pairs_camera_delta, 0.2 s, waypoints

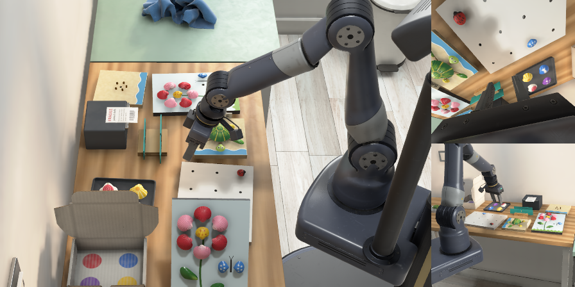R -63 14 1813, -34 62 71, -26 66 -70, 40. Camera 2230, 4 -70 -72

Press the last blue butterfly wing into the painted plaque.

position x=-1 y=+34 z=-22 rotation rx=+0.0 ry=-0.6 rz=-8.7
